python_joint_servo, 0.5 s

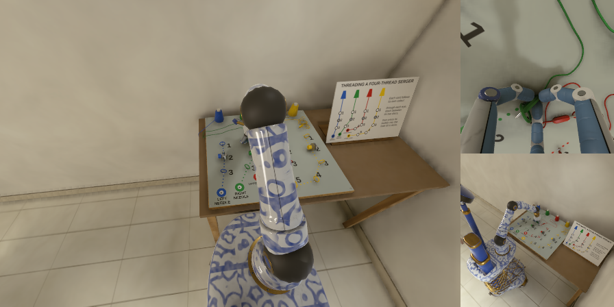R joints -13 39 -24 96 27 37 33, 610 -29 782, 23 1 -97, 53 -84 11, 11, tips 0 -14 132, 10 6 131, -12 7 132. Torso joints 412. Base. Head -7 51. Camera 15 142 1430, 62 -7 -78, -11 -99 0
arm.servo_j([-0.231, 0.681, -0.411, 1.673, 0.476, 0.649, 0.580])
arm.gripper.move(0.011)
arm.move_thumb(0.000, -0.014, 0.132)
arm.move_index(0.010, 0.006, 0.131)
arm.move_middle(-0.012, 0.007, 0.132)
torso.move(0.412)
base.move(0.000, 0.000, 0.000)
head.move(-0.115, 0.897)

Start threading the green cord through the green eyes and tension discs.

arm.gripper.move(0.009)
arm.move_thumb(0.000, -0.013, 0.132)
arm.move_index(0.010, 0.006, 0.132)
arm.move_middle(-0.011, 0.006, 0.131)
